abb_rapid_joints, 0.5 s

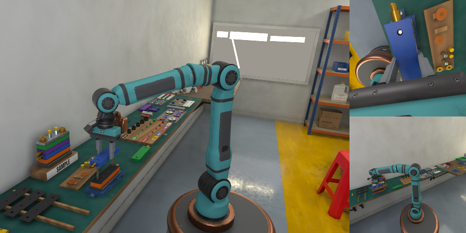R joints -23 -2 105 1 76 136, 591 227 932, 1 2 -100, 92 -39 0, 44. Base. Camera 435 1218 1442, -11 -94 -32, -99 9 6
MoveAbsJ [-22.8,-1.9,104.8,0.9,75.9,135.5], vmax, fine, tool0;
g_MoveTo 43.6;
Set_base [0.0,0.0,0.0];

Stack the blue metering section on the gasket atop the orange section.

MoveAbsJ [-22.7,-1.7,106.4,1.3,74.0,135.4], vmax, fine, tool0;
g_MoveTo 33.6;
Set_base [-0.1,-0.1,0.0];
